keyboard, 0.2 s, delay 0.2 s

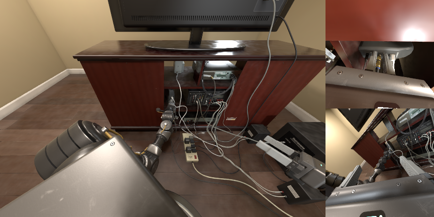R 345 324 198, -51 7 85, 79 43 44, 110. L 69 558 715, 16 12 98, 26 -96 7, 18. Head 45 41. Camera 813, 0 66 75, 100 0 0

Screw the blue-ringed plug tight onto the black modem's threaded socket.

L> d1 f4 w1 i6 l21
